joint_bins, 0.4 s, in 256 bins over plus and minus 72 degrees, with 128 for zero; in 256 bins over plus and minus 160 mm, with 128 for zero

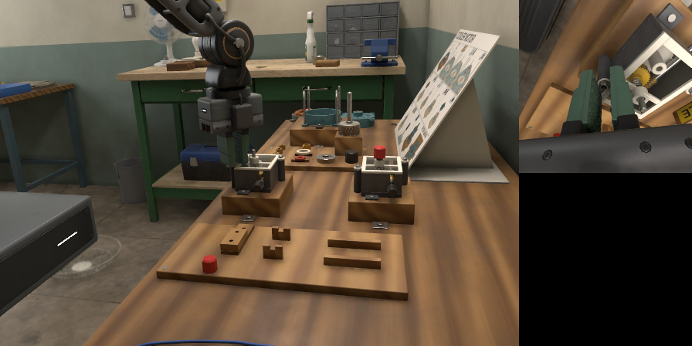R joints -46 29 103 0 47 90, 377 328 91, 0 -1 -100, 69 72 0, 13. Torso joints 483. Base. Camera 621 -396 308, -25 92 -31, 97 25 -5

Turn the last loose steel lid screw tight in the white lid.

128 128 128 128 127 36 35 128 128 128 128
